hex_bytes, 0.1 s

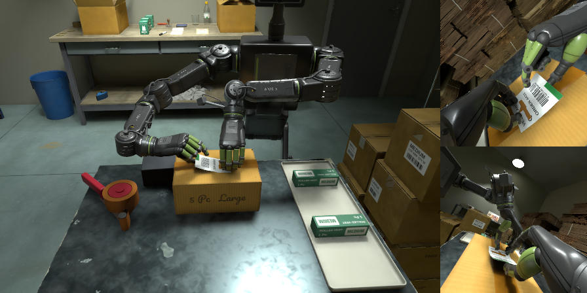R -65 522 783, 74 67 6, 67 -72 -18, 22, tips 15 21 124, 15 72 126, 6 44 74, -10 40 66, -21 39 59. L 17 546 784, -2 100 1, 8 0 100, 23, tips 15 -29 123, 21 -66 125, 4 -68 124, -13 -70 121, -27 -72 109. Base. Camera 680, 0 53 85, 100 0 0

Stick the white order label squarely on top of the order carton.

7FD7CA78B800800800C858008008008008008008008008008008008008008008008098078027EB8047FCB7C800800800800800800800800800800800800800800800800800800
